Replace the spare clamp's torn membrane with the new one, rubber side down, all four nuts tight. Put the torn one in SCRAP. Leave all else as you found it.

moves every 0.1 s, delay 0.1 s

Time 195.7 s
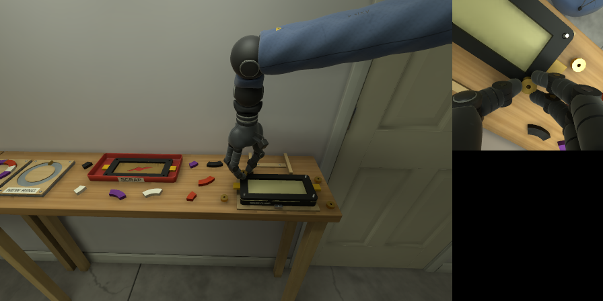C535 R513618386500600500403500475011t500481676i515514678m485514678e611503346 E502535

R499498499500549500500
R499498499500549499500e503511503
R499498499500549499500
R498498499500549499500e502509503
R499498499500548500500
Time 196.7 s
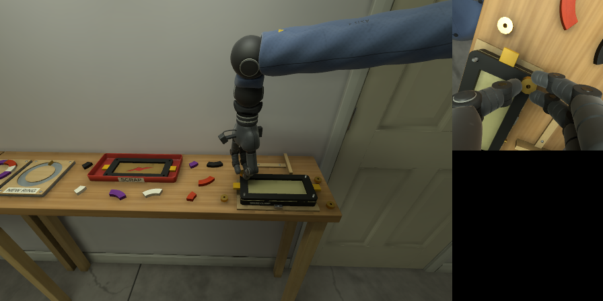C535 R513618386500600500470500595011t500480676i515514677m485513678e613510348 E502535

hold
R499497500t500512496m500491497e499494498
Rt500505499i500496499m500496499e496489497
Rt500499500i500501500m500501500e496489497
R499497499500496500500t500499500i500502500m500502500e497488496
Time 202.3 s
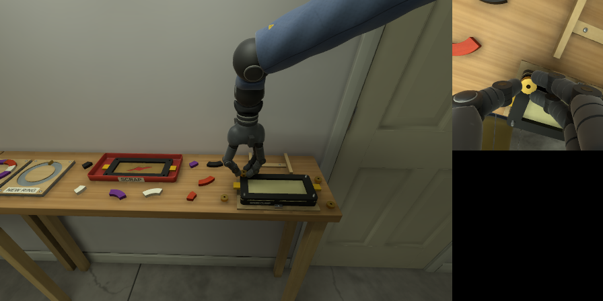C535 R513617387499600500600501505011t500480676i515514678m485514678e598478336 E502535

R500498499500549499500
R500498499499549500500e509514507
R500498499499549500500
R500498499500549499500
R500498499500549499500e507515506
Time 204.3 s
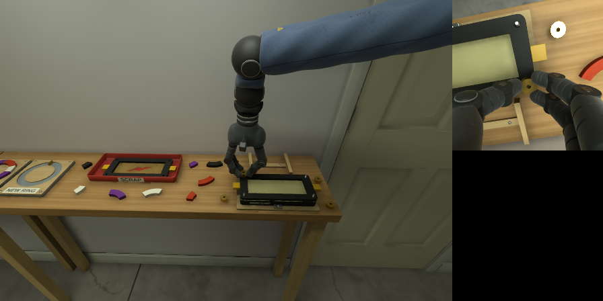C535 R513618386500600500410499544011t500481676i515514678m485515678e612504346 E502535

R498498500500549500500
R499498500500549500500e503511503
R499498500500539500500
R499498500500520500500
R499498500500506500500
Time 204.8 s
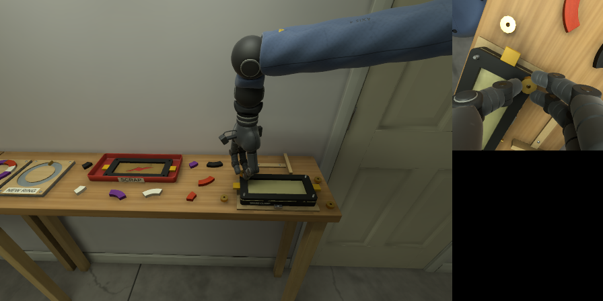C535 R513618386499600500469499595011t500481677i515514678m485514678e613508347 E502535

hold
hold
R499497500t500508497i500494498m500494498e498494498
Rt500501500i500499500m500499500e497490497
R499497500t500499500i500501500m500501500e496489497
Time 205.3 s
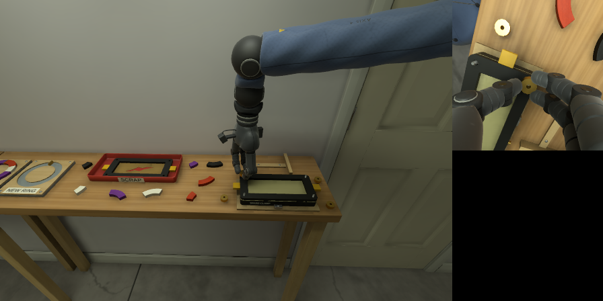C535 R513618386499600500471500596012t500480677i515514678m485514678e612506347 E502535

R499497500500496500500t500498500i500503500m500503500e497489496
R499498499500480500500t500497499i500504499m500504499e497489496
R499498499500461500500t500494499i500509500m500509500
R500498499500452500500
R499499499500451500500t500498500e497491497
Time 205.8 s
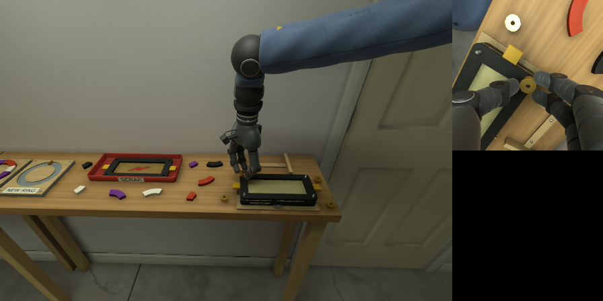C535 R513617386500600500437500578024t500475676i515520678m485520678e610500345 E502535

R499499499501452500500
R499498499501452500500e496489496
R499499499500452501500
R499499499500452500500e497489496
R499499500500454500500e497495499
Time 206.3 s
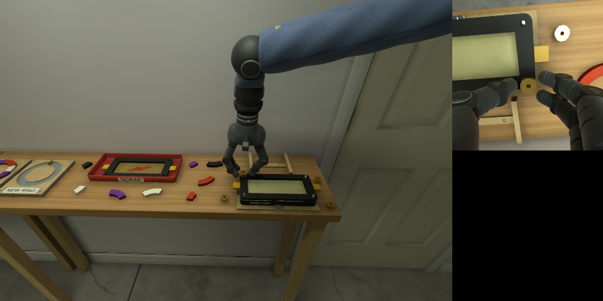C535 R513617386499600500400499499028t500474676i515524678m485524678e608494343 E502535

R498498499500454500500
R499499499500453500500
R499498499501452500500
R499498499501451501500e496490496
R499498499500451501500
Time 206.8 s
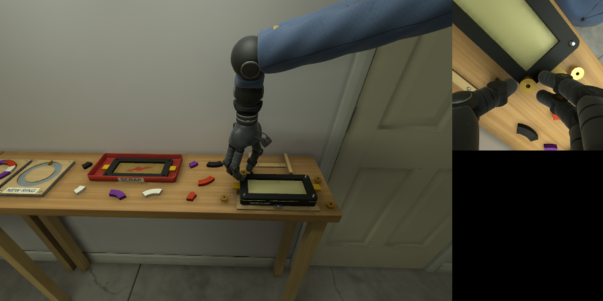C535 R513617386500600500444500417028t500474676i515524678m485524678e606490341 E502535

R499499499500451500500e493489496
R498499499501451500500
R498498499501451500500e492488495
R499499499500451501500
R500499499500461500500e494491496
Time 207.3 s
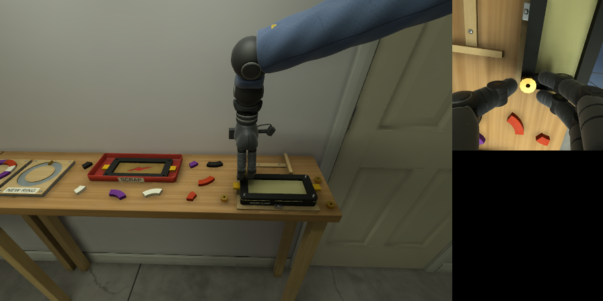C535 R513617387500600500522500403028t500474676i515524678m485524678e602483338 E502535

R499499499500480500500
R499499498500494500500
R499498499
R499498499
R498499499t500505500i500495500m500495500
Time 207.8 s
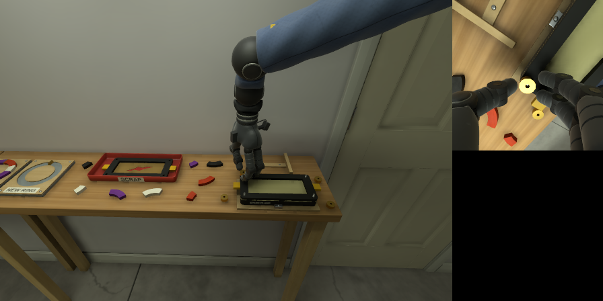C535 R513617387500600500548500412028t500474676i515524678m485524678e600481338 E502535

R498500499
R498500499501500500500t500505500i500495500m500495500
Rt500505500i500494500m500494500
Rt500499500i500495500m500494500
Rt500499500i500494500m500494500
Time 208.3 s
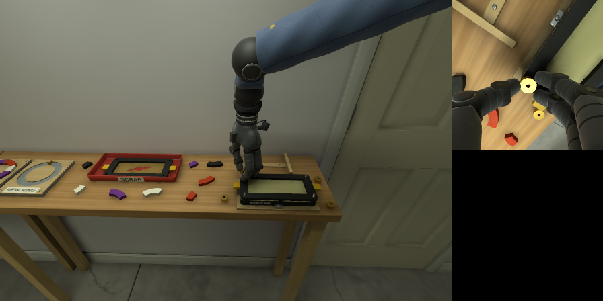C535 R513617387500600501548501412016t500479677i515518678m485518678e600481338 E502535

Ri500494500m500494500
Ri500499500m500494500
Rt500504499i500497499m500498499
Rt500510497i500493497m500494497
R499499500500509500500t500516494i500488495m500490495
R499499499500528500500t500512496i500490496m500491496
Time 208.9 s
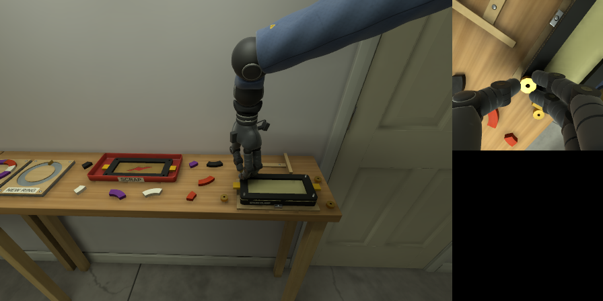C535 R513617387500600500544501410012t500480676i515515678m485513678e601482338 E502535

R499499499500543499500i500489496m500491496e507512506
R500499499500548499500t500512496i500488496m500490496
R499499499500549500500t500515494i500487495m500488495e507514506
R499499499500549500500t500516494i500486495m500487495
R500499499499549500500
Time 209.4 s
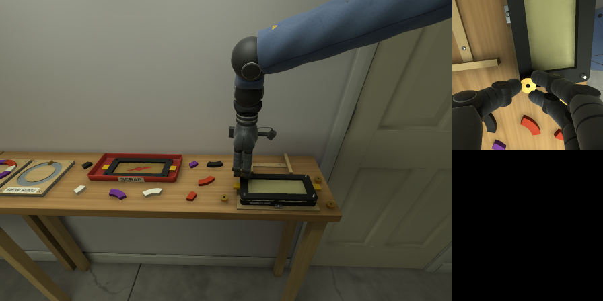C535 R513617387500600501453501412010t500480676i515514678m485512678e605488341 E502535

R499499499499549500500m500488495e506514506
R499499499500548500500i500487494
R499499498500548499500
R499499498499549500500e505514505
R499499499499549500500
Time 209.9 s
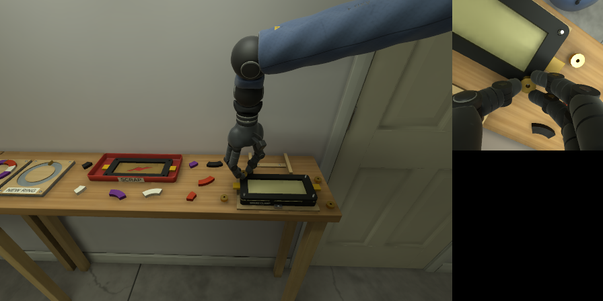C535 R513617386500600500403500474010t500480676i515513678m485512678e608495343 E502535

R499499498500549500500
R499499498500548500500e505513505
R499499499500548500500
R498498499500549500500e504512504
R499499499499549500500
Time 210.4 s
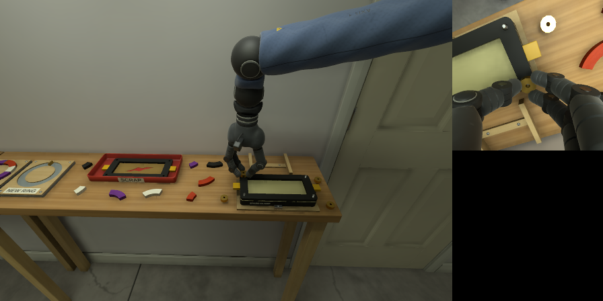C535 R513618386500600501420499560010t500480676i515513678m485512678e610501345 E502535

R498499499499549500500t500513495i500489496m500490496e504512504
R498499499500549500500t500515494i500488495m500488495
R498499499500538500500t500516494
R499499499500519500500t500516493m500486494
hold
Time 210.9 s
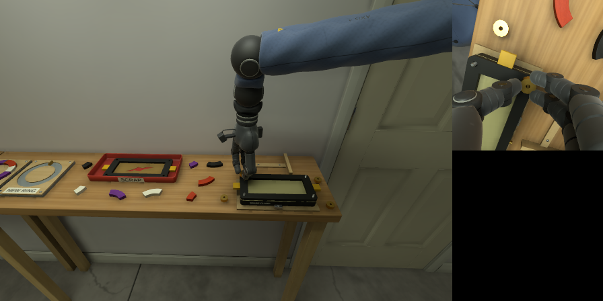C535 R513618386500600500477500597010t500480676i515512678m485514678e612506347 E502535

hold
R499498499t500512496i500492497m500489496e499495498
Rt500504499i500497499m500496499e497489496
R499497499t500499500i500501500m500501500e497488496
R499495499t500498500i500502500m500502500e498490496
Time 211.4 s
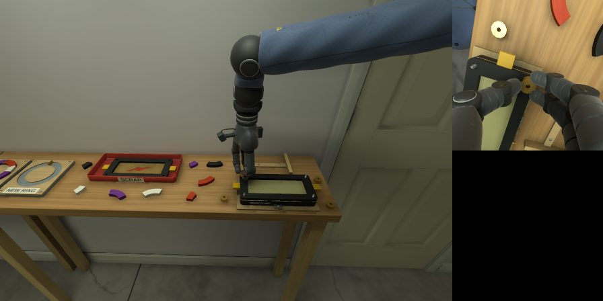C535 R513617386500600500477500597012t500479677i515513678m485515679e611502345 E502535

R499488499t500497500i500503500m500503500e499490495
R501482498500497500500t500496500i500504500m500504500
R509484496500480500500t500491500i500513500m500512500
R518489492500463500500t500494500m500511499e516489487
R528494488500455500500t500497500m500508499e524489482
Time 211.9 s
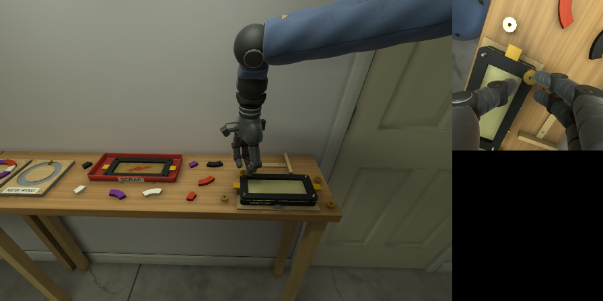C535 R517611385500600500452500587030t500471677i515524678m485524679e614496341 E502535

R536496485501453500500e531491478
R540498484500454500500e534494476
R539498485500455500500e533495475
R538499485500455500500e532497475
R538499485500456499500e531497475
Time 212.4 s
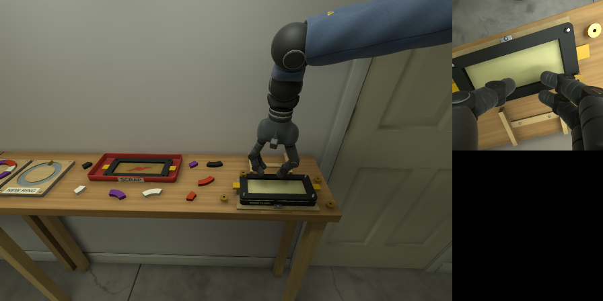C535 R538610377499600501402499521034t500471677i515527678m485528678e631491327 E502535

R538499485500457499500e530499475
R537499485500458499500e530501475
R536499485500459500500e529501474
R535499485500459500500e529505475
R535499486500459499500e531512476
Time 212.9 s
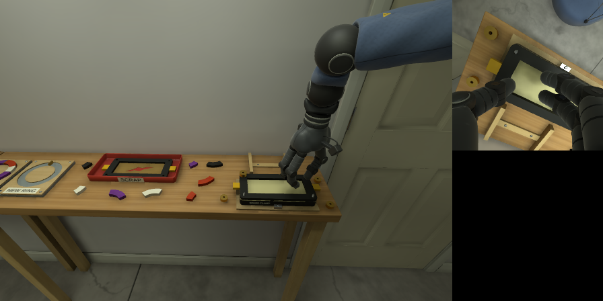C535 R558611370499600501416499446034t500471677i515527678m485528678e647491313 E502535

R535500486500459499500e530513475
R535500486500459499500e527509474
R530501488501458499500e522506476
R524504490500456499500e518506482
R517508492500463499500e514508488
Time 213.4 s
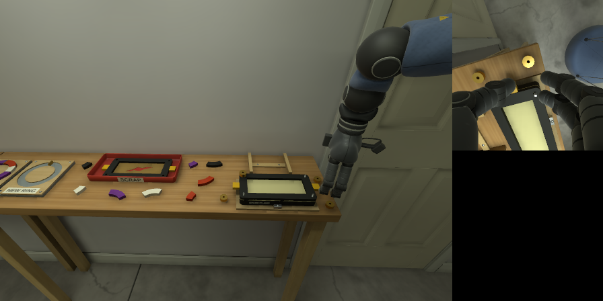C535 R576612364499600501478500402034t500471677i515527678m485528678e660496300 E502535

R508514496500480500500e508510497
R502521498500494500500e503512505
R499523500
R498519499
R499510499
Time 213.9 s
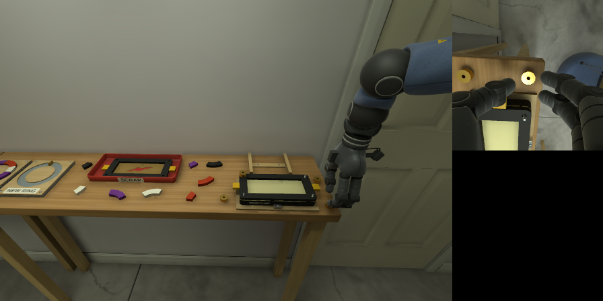C535 R578623363500600500496500400034t500471677i515527678m485528678e662501302 E502535

hold
hold
hold
R498504499t500505500i500495500m500495500
R498509500500500499500
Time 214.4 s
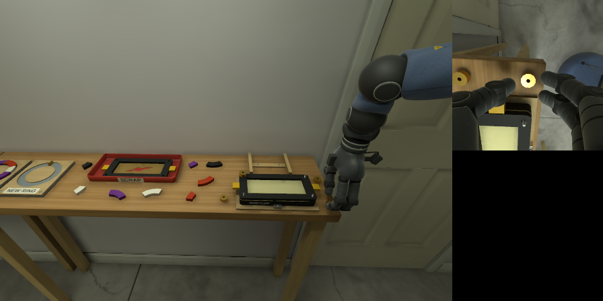C535 R578624363499600500496500400033t500472677i515527678m485527678e662502302 E502535

R499510500t500505500i500495500
R499508500t500505500i500494500m500495500
R499505499t500505500i500495500m500495500
R499502498t500505500i500494500
Rt500505500i500494500m500495500
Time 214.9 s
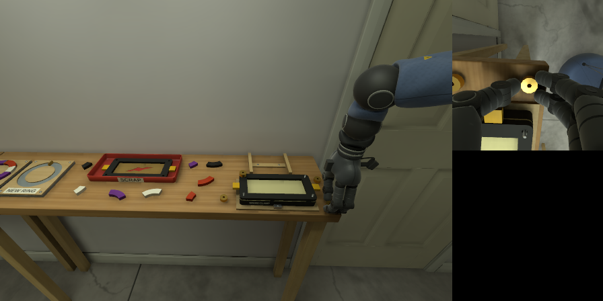C535 R578628363500600500496500400017t500480677i515519678m485519678e661504304 E502535

R499499499t500500499i500498500m500495500
Ri500500499m500495500
Rt500499500m500495500
Rt500505499i500496499m500499499
Rt500510497i500492498m500497498
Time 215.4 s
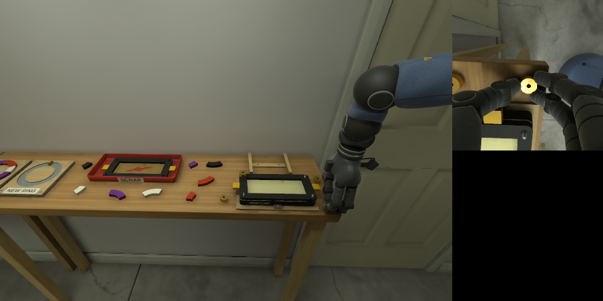C535 R578629363500600500496500400014t500479677i515518678m485515678e661504304 E502535

hold
R499498499t500509497i500492498m500494498
R499495499t500509497i500491497
R499490499m500493498
R499480499t500510496e500491492
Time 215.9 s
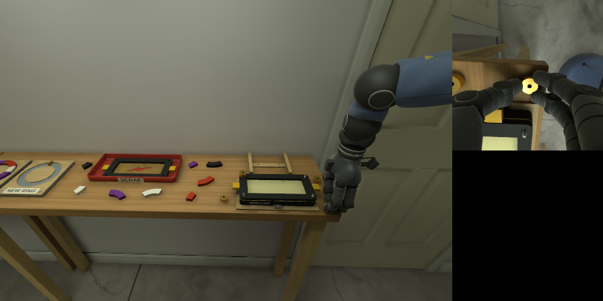C535 R578627363500600500496500400012t500482676i515517678m485515678e661503304 E502535

R499472499e500487490
R499468499i500490496m500493497e501487489
R498469499500496500500e500489490
R496478500500479500500e497491495
R494487500500461500500t500512495i500488496m500492497e495491499
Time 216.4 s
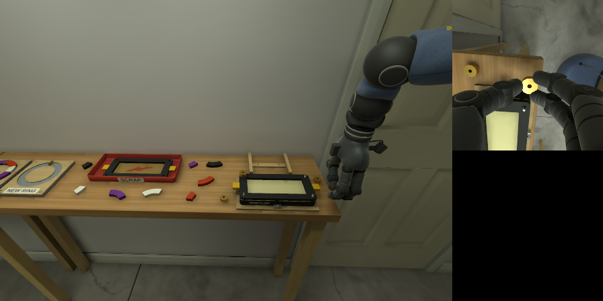C535 R578613363500600501509501400011t500482676i515516678m485515678e661495299 E502535

R490494499500451500500t500513495e493492503
R487496499500448500500e492493505
R486497499500447500500e491494507
R486498499500447500500e492494506
R486498499500448501500e491494506
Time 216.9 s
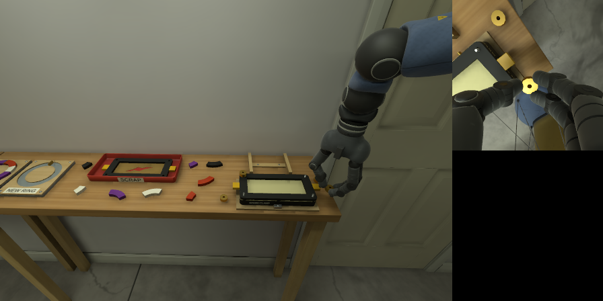C535 R571611363500600500591500458011t500482676i515516678m485515678e655490302 E502535

R486498499500448501500e492494505
R486499499501447501500e491495506
R486500498501447500500e491495506
R487501499500448500500e492495506
R490503499500449501500e493497505
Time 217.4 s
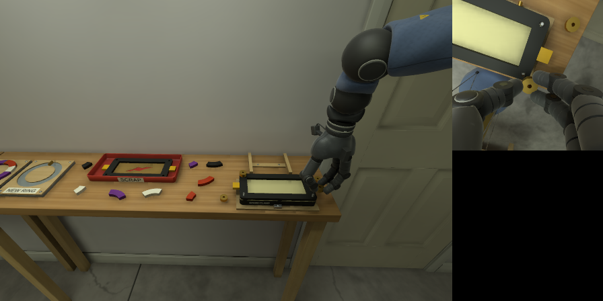C535 R565612363500600500590500543011t500482676i515516678m485515678e649486305 E502535

R493505499500456501500e497501505
R496504499500475501500e502508505
R498503499500492500500e506512504
hold
hold
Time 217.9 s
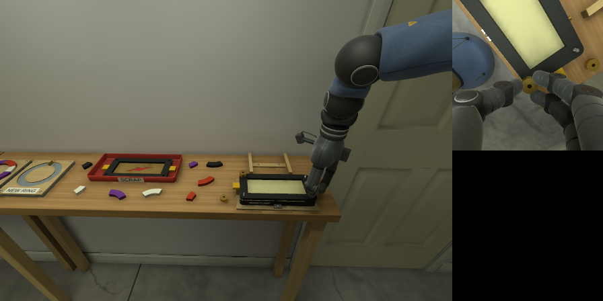C535 R563614363500600500566500575011t500482676i515516678m485515678e649487307 E502535

hold
Ri500487495
R499499499
R500501499
R500502499
R500503499
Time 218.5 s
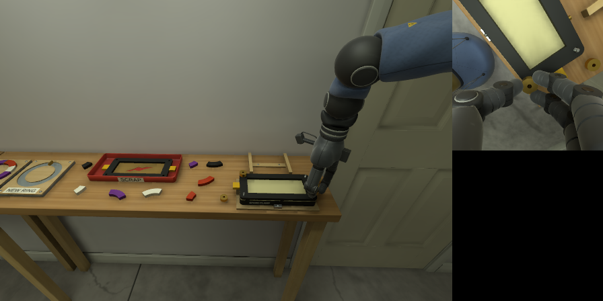C535 R563615363500600500566500575011t500482676i515516678m485515678e649488308 E502535

R499503499
R499503499e505510503
R499503499e507513504
Re505510502
R498499499501499500500
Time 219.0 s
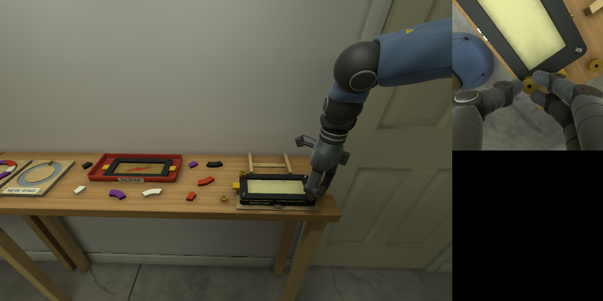C535 R563617363500600500566500575011t500482676i515516678m485515678e650491309 E502535

hold
hold
R499499499500520500500i500487494m500491497
R499499499499541500500t500514495i500486494e503507502
R499499500499549499500
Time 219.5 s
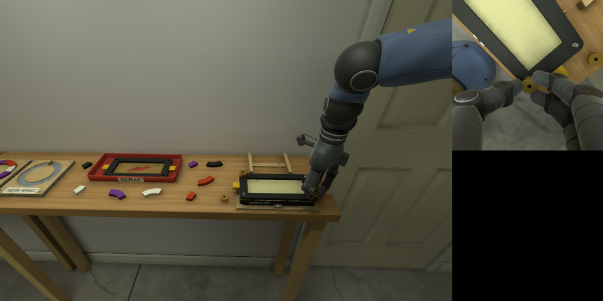C535 R563617363500600500584500554011t500482676i515516678m485515678e651492309 E502535

R498499500500549499500
R499499500500549500500e504507500
R499499500500549500500
R499499500500549499500
R500499500500549499500e505508501
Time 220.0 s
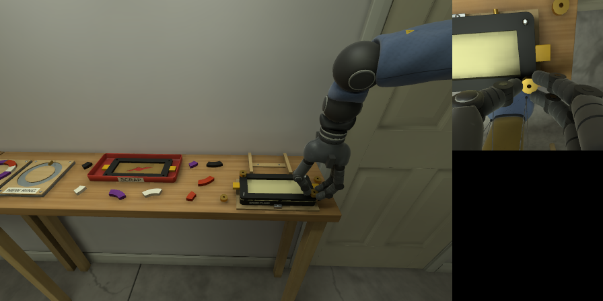C535 R563617364500600500594500467011t500482677i515515678m485514678e652495311 E502535

R500499500500549500500
R500499499500549500500e504506500
R500499499500548499500
R500499499500548499500
R501499499500549500500e504507499
